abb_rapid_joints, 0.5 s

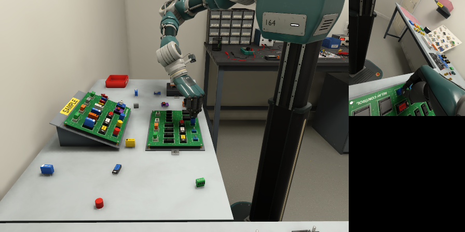R joints 11 75 -48 126 89 -49 -62, 276 -167 61, 0 1 -100, -9 100 1, 0, tips 15 39 125, 17 53 126, 7 43 74, -10 41 66, -21 40 59. Torso joints 825. Base. Camera 876 420 456, -59 -68 -44, -76 65 1
MoveAbsJ [11.2,74.5,-48.0,126.3,89.1,-49.2,-62.5], vmax, fine, tool0;
g_MoveTo 0.0;
Set_thumb [15.4,39.3,124.8];
Set_index [17.0,52.5,125.9];
Set_middle [6.5,43.2,73.7];
Set_ring [-9.8,40.7,65.6];
Set_little [-21.0,39.6,58.9];
Set_torso [825.3];
Set_base [0.0,0.0,0.0];

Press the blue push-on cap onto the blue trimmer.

MoveAbsJ [10.4,73.0,-48.9,124.2,88.1,-48.5,-63.9], vmax, fine, tool0;
Set_thumb [15.3,46.8,122.2];
Set_index [17.8,44.2,123.3];
Set_middle [6.6,43.2,69.6];
Set_ring [-9.8,40.7,62.6];
Set_little [-21.0,39.6,55.9];
Set_base [0.1,0.0,0.0];
